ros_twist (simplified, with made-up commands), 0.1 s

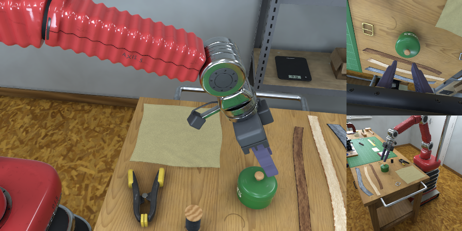R 718 112 133, 45 7 -89, -16 99 -1, 43. Camera 585 -366 682, -11 73 -67, 99 14 -1

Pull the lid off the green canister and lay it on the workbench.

twist: {linear: {x: -0.008, y: 0.009, z: -0.040}, angular: {x: 0.00, y: 0.00, z: 0.00}}
gripper: {position: 0.043}
